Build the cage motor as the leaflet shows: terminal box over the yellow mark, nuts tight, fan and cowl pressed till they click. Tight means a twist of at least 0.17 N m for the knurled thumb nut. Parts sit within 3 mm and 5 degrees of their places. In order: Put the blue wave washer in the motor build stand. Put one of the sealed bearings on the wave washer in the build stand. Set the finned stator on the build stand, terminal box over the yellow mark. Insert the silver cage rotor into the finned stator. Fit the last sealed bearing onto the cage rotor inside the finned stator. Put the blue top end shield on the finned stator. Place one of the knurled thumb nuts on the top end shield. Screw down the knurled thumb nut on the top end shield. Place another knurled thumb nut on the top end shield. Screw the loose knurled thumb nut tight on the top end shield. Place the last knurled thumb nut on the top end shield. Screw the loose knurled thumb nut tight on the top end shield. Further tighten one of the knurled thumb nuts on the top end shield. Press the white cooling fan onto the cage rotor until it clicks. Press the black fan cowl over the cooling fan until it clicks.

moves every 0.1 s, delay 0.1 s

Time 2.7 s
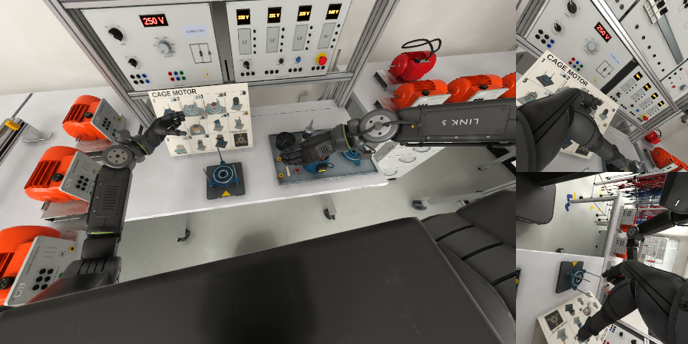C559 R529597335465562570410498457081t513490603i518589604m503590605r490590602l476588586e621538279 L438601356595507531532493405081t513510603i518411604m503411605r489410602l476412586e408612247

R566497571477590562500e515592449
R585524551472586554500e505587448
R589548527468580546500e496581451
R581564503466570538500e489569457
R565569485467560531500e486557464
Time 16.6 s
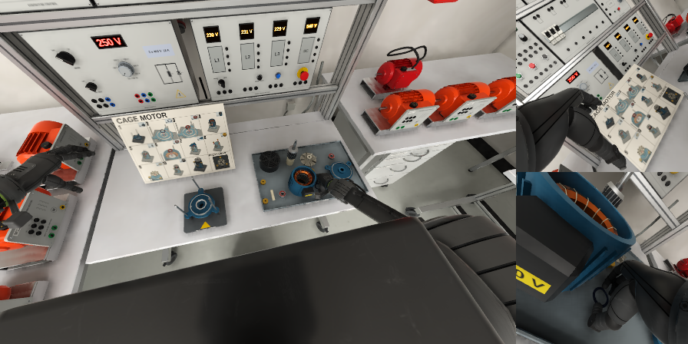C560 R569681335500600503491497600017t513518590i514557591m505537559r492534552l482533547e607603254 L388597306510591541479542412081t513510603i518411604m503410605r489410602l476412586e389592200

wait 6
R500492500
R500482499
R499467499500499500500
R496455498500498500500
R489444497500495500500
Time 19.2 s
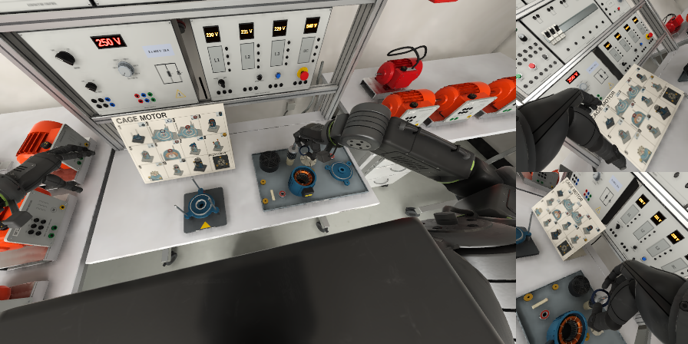C560 R530600327498600502442497581016t514518590i514557591m505537559r492534552l482533547e612577286 L388597306509591541479542412081t513510603i518411604m503410605r489410602l476412586e389592200

R442461486500476500500e462474560
R440470485500475500500e458472556
R438482485500475500500e456475550
R437491485499474500500e454474545
R437500485499474500500e454474539
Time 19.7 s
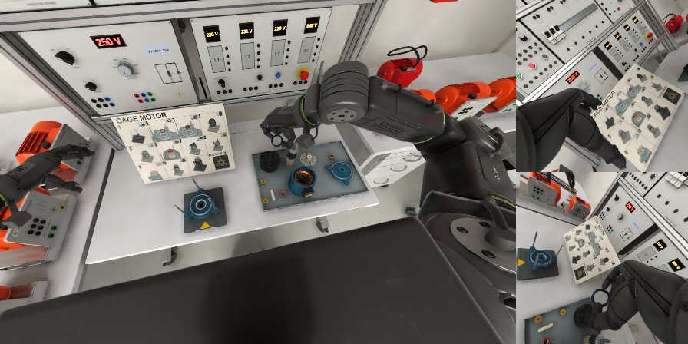C560 R507586322499600502419498558016t514518590i514557591m505537559r492534552l482533547e596567308 L388597306509591541479542412081t513510603i518411604m503410605r489410602l476412586e389592200

R437507486500474500500e453472535
R437513486500474501500e450481529
R437518486500474501500e445493525
R437523486500475501500e442506520
R437528486500475501500e440513516
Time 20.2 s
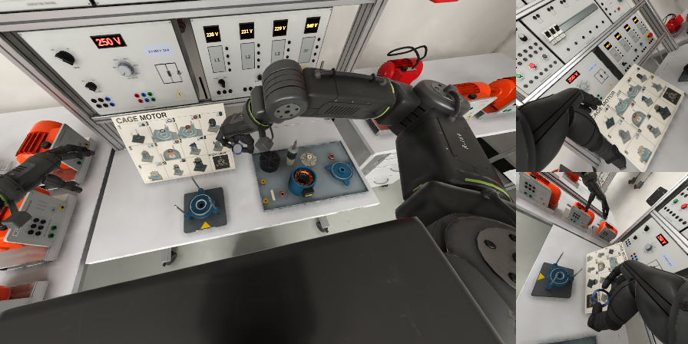C560 R482591316500600500403500526016t514518590i514557591m505537559r492534552l482533547e576561320 L388597306510591541479542412081t513510603i518411604m503410605r489410602l476412586e390592200

R438533486500475501500
R439537486501475501500
R441541486501476501500
R444543486501477501500
R451547488501480501500
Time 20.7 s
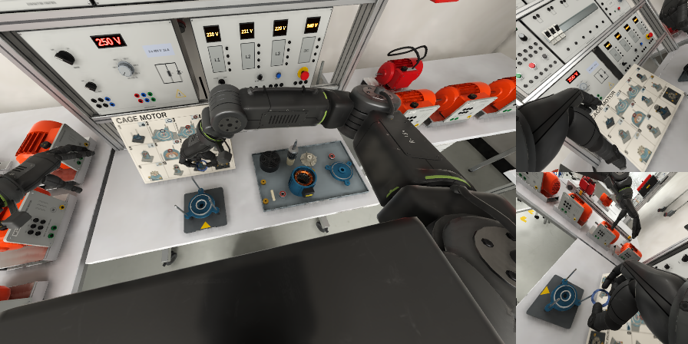C560 R457605311500600500400500492016t514518590i514557591m505537559r492534552l482533547e552568323 L388597306510591541479542412081t513510603i518411604m503410605r489410602l476412586e390592200

R459549490501484501500
R472549493501489501500
R483547495501493501500
R492541497
R497535499
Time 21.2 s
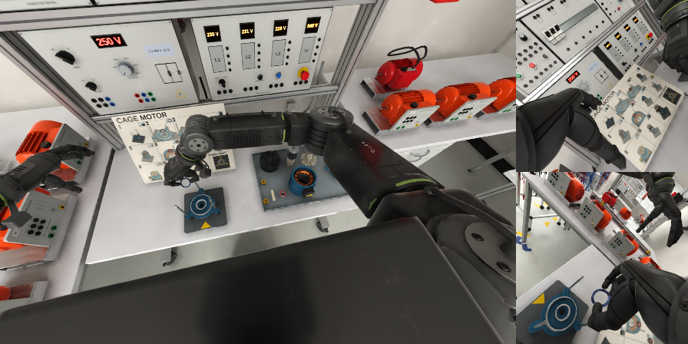C560 R444624308501600500404501473016t514518590i514557591m505537559r492534552l482533547e540578319 L388597306510591541479542412081t513510603i518411604m503410605r489410602l476412586e390592200

R499523499
hold
hold
hold
hold
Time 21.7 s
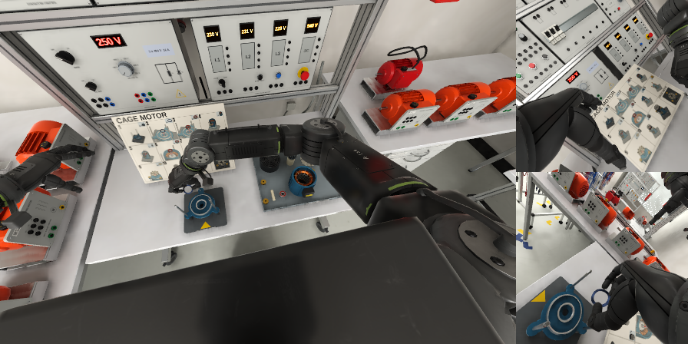C560 R443631308500600500404500472016t514518590i514557591m505537559r492534552l482533547e539581317 L388597306510591541479542412081t513510603i518411604m503410605r489410602l476412586e390592200

R503510497e500502499
R504521496499500500500
R504534496
R503541497
R501544498
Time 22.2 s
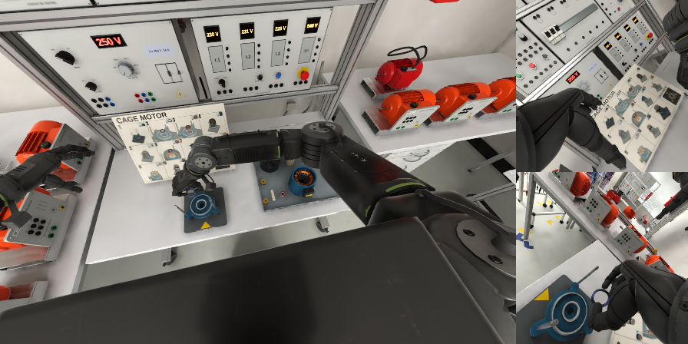C560 R443640307500600499404500472016t514518590i514557591m505537559r492534552l482533547e539585316 L388597306510591541479542412081t513510603i518411604m503410605r489410602l476412586e390592200

R501545499
R501544499
R501542499
R501536499
R501529499
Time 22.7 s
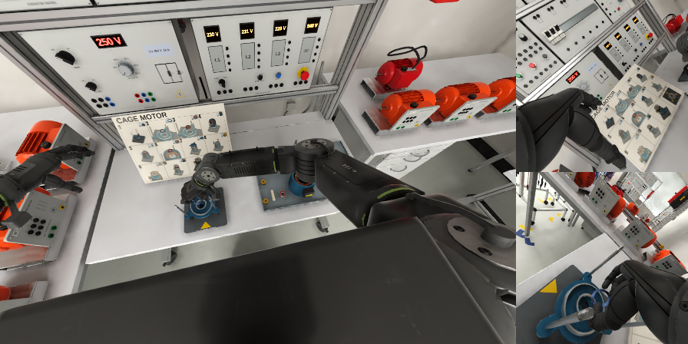C560 R443658307500600499404500472016t514518590i514557591m505537559r492534552l482533547e536594310 L388597306510591541479542412081t513510603i518411604m503410605r489410602l476412586e390592200

R501518499
R501509499
hold
hold
hold
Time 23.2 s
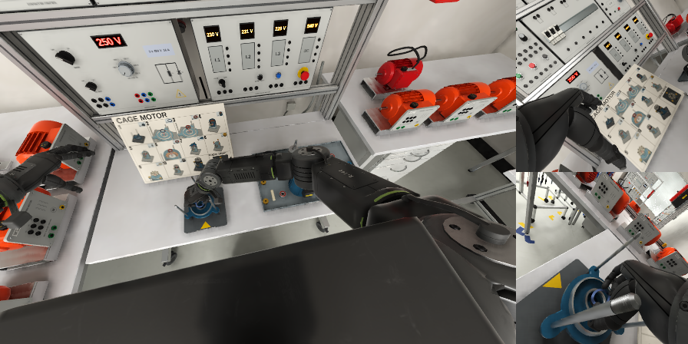C560 R443663307500600499404500472016t514518590i514557591m505537559r492534552l482533547e535596308 L388597306510591541479542412081t513510603i518411604m503410605r489410602l476412586e390592200

hold
R502501499
R502503499501500500500
R502505499
R501505500
R501505500
R501505500
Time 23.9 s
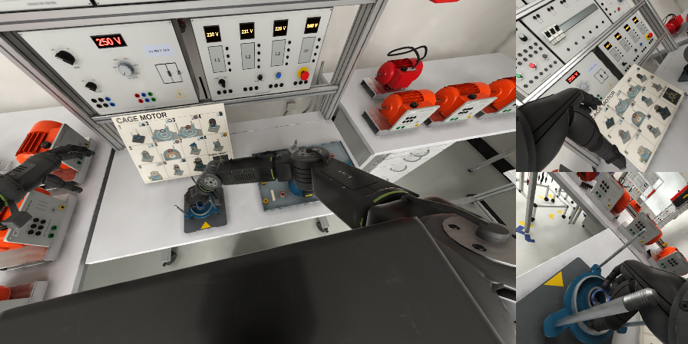C560 R444664307500600500404500472016t514518590i514557591m505537559r492534552l482533547e535596307 L388597306510591541479542412081t513510603i518411604m503410605r489410602l476412586e390592200

R501505499
R501505499
R501504499
R501499499
hold
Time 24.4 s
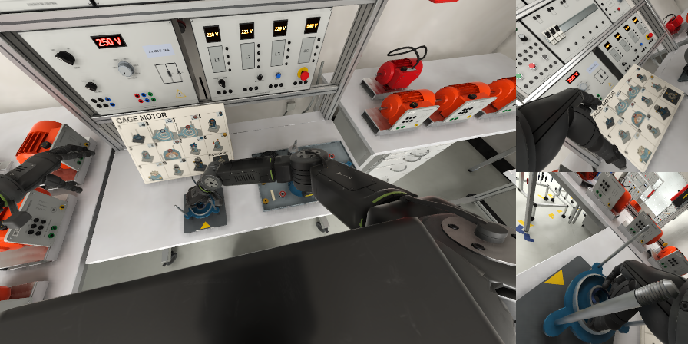C560 R443666308500600500404500472016t514518590i514557591m505537559r492534552l482533547e534597307 L388597306510591541479542412081t513510603i518411604m503410605r489410602l476412586e390592200

hold
hold
hold
hold
Ri500499500
